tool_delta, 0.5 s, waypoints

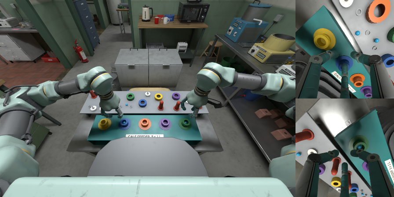R 231 463 297, 0 100 0, -90 0 -44, 36, tips 0 -26 146, 22 12 146, -23 13 147. L -178 470 283, 0 100 -1, 6 1 100, 36, tips 0 26 147, 23 -13 147, -23 -13 147. Base. Head 0 50. Camera 619, 0 77 64, 100 0 0

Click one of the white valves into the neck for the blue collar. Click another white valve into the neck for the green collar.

R408397517501500503501t500500500i501501500m499500500 L627576517500499503501i500500500m499500500 B500500500
